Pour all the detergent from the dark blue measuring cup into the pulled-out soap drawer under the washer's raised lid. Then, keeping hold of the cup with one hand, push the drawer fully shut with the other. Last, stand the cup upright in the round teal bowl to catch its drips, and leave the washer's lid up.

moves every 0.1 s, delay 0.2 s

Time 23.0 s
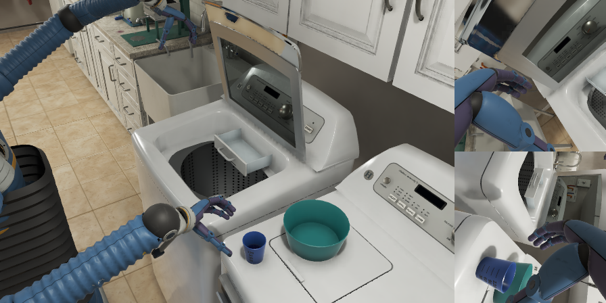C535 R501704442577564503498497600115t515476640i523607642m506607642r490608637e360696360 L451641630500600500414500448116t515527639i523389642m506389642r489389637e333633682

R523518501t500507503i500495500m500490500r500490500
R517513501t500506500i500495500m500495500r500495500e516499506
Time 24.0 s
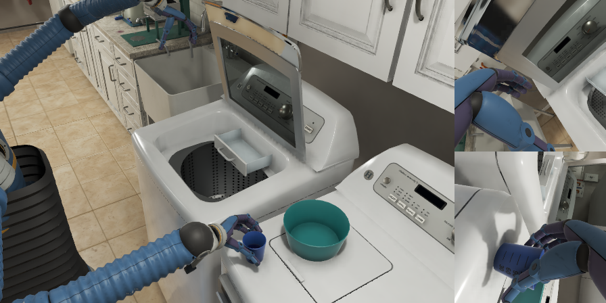C535 R518718443577564503498498600078t515492641i523586642m506585642r490585637e372692364 L451641630500600500414500448116t515527639i523389642m506389642r489389637e333633682

Rt500501500i500499500m500499500r500496500
Rt500509502i500496499m500498499r500499500
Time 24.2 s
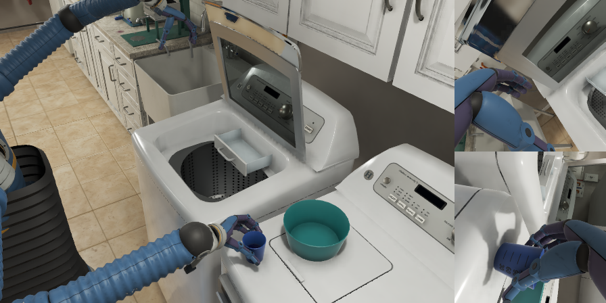C535 R518718443577564503498498600073t515495642i523583642m506582642r490582637e372692364 L451641630500600500414500448116t515527639i523389642m506389642r489389637e333633682

Rt500519504i499493499m500497499r500499500
Rt500523504i499489498m500494498r500497499
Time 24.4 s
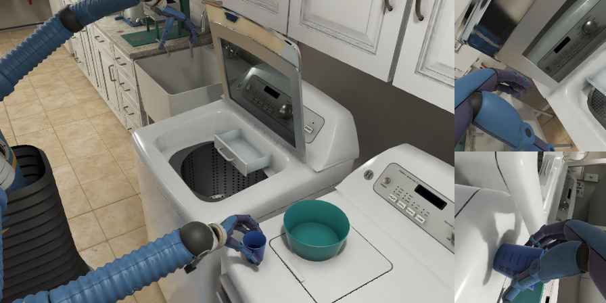C535 R518718443577564503498498600072t515494642i523581642m506580643r490579638e372692364 L451641630500600500414500448116t515527639i523389642m506389642r489389637e333633682

Rt500519503i499488498m500493498
Rt500518503i499485498m500490498
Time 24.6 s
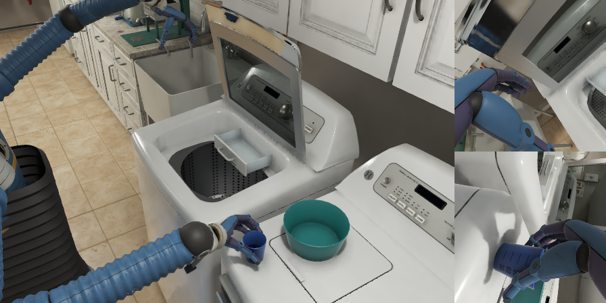C535 R518718443577564503498498600070t516496642i523581642m506581642r490580638e372692364 L451641630500600500414500448116t515527639i523389642m506389642r489389637e333633682

hold
hold
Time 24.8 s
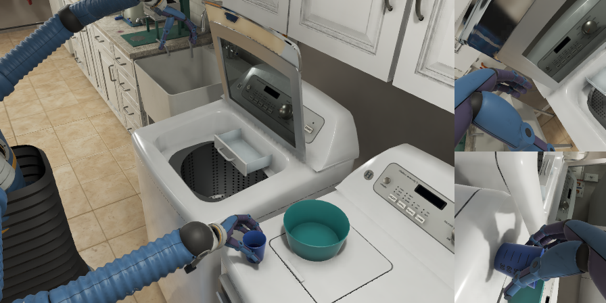C535 R518718443577564503498498600066t516500643i523582642m506582642r489581638e372692364 L451641630500600500414500448116t515527639i523389642m506389642r489389637e333633682

R498489503
R498479507
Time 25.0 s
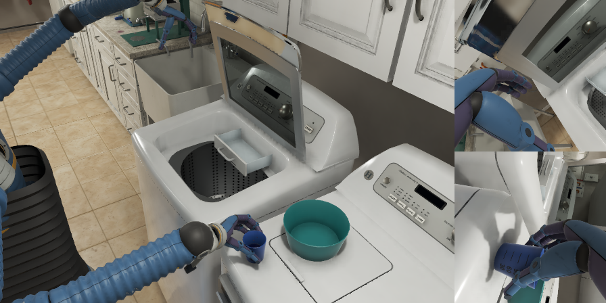C535 R518718443577564503498498600065t516501644i523581642m506581642r489581638e372692364 L451641630500600500414500448116t515527639i523389642m506389642r489389637e333633682

R497467513
R496461520
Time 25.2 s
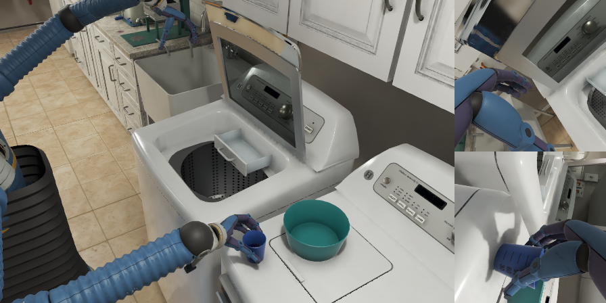C535 R518717443577564503498498600065t516501644i523581642m506581643r489580637e372692364 L451641630500600500414500448116t515527639i523389642m506389642r489389637e333633682

R494466533500499500500
R493477545500498500500
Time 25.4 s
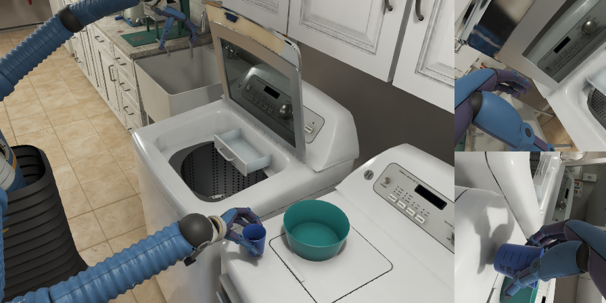C535 R518711445577564503498497600065t516501644i523581642m506581643r489580637e374691364 L451641630500600500414500448116t515527639i523389642m506389642r489389637e333633682

R493489553499497500500
R493498555499497500500
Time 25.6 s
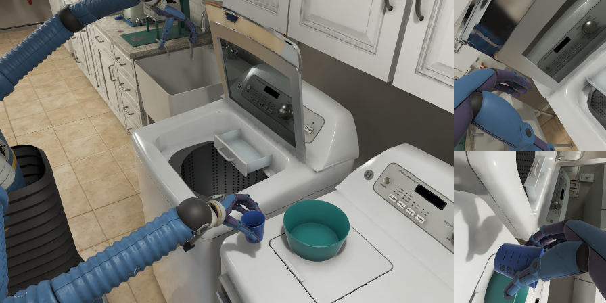C535 R517704452577564504497498600065t516501644i523581642m506581643r489580637e377690366 L451641630500600500414500448116t515527639i523389642m506389642r489389637e333633682

R492502555500497500500t499516502
R492502555500497500500
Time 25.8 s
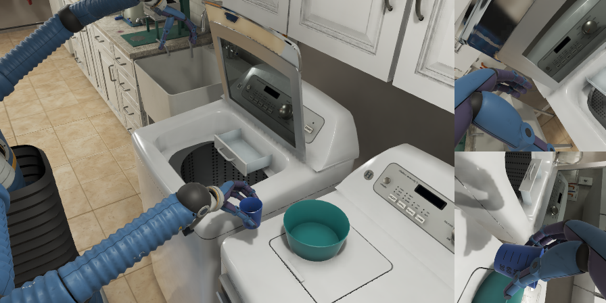C535 R516702463576564505495498600065t516501644i523581642m506581643r489580637e381687368 L451641630500600500414500448116t515527639i523389642m506389642r489389637e333633682

R491502555500497500500
R492501556500496500500
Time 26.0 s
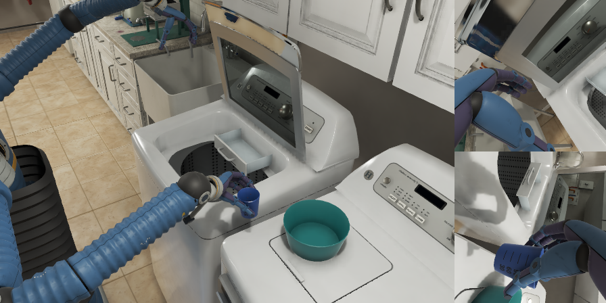C535 R515703474576565506494499600065t515501644i523581642m506581643r489580637e386685371 L451642630500600500414500448116t515527639i523389642m506389642r489389637e333633682

R492502556500496500500
R492502556500497500500
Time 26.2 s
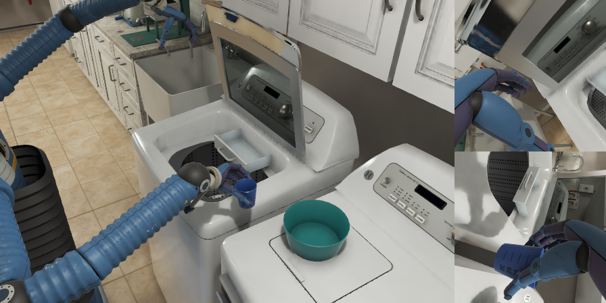C535 R513704486576565507492499600065t515501644i523581642m506581643r489580637e392683374 L451641630500600500414500448116t515527639i523389642m506389642r489389637e333633682

R492502555500497500500e531489525 Le504501497
R491502555500497500500e531487527
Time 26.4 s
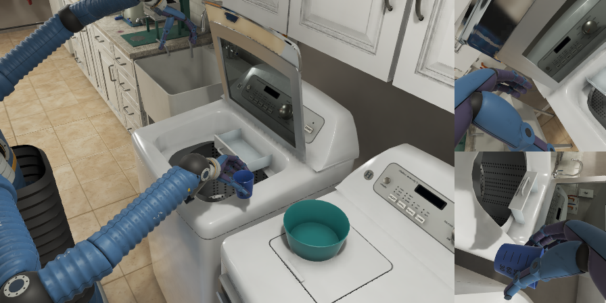C535 R512704498576565509489499599065t515501644i523581642m506581643r489580637e398682378 L451641630500600500414500448116t515527639i523389642m506389642r489389637e333633682

R492500555500497500500
R492502555500497501500
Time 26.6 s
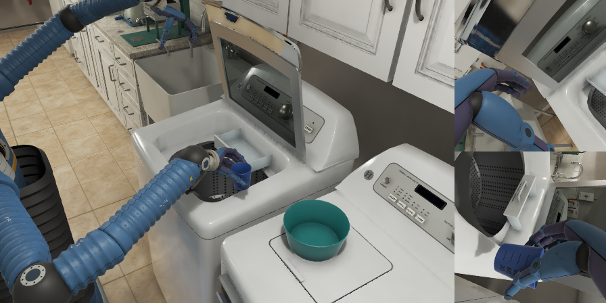C535 R511706509575565511487499599065t515501644i523581642m506581643r489580637e404680383 L451641630500600500414500448116t515527639i523389642m506389642r489389637e333633682

R492502555500497500500
R492502555500497500500e530489534
